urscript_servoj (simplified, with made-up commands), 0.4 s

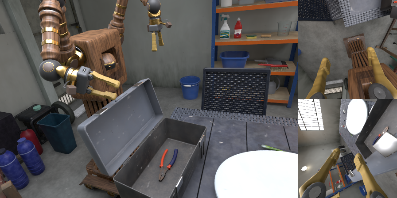R joints 157 12 -52 120 93 -69 -35, 441 -448 386, 84 32 -45, -49 8 -87, 41. L joints 160 5 32 102 -17 -63 37, 408 91 392, 0 0 -100, 0 -100 0, 100. Torso joints 372. Camera 818 -948 658, -39 79 -47, 92 38 -13
right: servoj([2.7463, 0.2069, -0.9158, 2.0950, 1.6266, -1.1988, -0.6036])
right: rq_move(150)
left: servoj([2.7854, 0.0821, 0.5585, 1.7747, -0.2958, -1.1078, 0.6431])
left: rq_move(0)
set_torso([0.372])

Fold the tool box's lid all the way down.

right: servoj([2.7048, 0.4755, -1.1743, 2.3093, 1.7049, -1.6525, -1.2030])
left: servoj([2.7882, 0.0814, 0.5596, 1.7745, -0.2954, -1.1089, 0.6441])
set_torso([0.371])
